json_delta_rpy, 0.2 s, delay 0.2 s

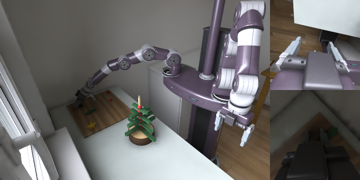R 642 -563 810, 55 -35 -76, -54 -84 0, 35. L 282 346 1006, 0 0 -100, 0 -100 0, 94. Base. Camera 842 544 1529, -47 -71 -52, -81 58 -6

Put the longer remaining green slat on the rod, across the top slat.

{"right": {"position": {"x": -21.1, "y": 2.6, "z": -0.4}, "rotation": {"roll": -0.2, "pitch": 0.3, "yaw": -0.7}}}
